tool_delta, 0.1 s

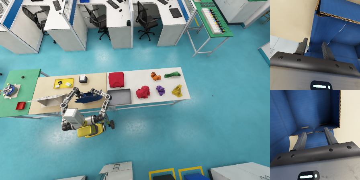R -632 1599 482, -15 99 -2, -28 -2 96, 57. L -858 1602 413, 12 86 -49, 97 0 23, 48. Base. Camera 1682, 3 94 34, 100 -4 0

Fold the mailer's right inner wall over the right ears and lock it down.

R495497510502499501501 L513492519500500500499 B500500500
